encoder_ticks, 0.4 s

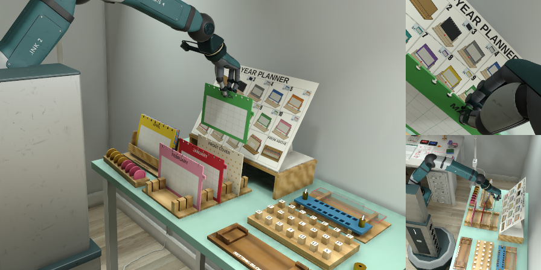R joints 92 30 83 26 0, 48 -672 313, 0 -7 -100, -4 -100 7, 0, tips 16 41 124, 21 51 125, 6 52 125. Torso joints 674. Base. Camera -794 175 603, 70 -63 -34, -65 -76 5
3098,2387,2988,2349,2047,0,16,41,124,21,51,125,6,52,125,674,0,0,2048

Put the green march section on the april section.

3100,2227,3225,2271,2049,0,20,75,104,19,29,112,5,38,117,674,0,0,2048
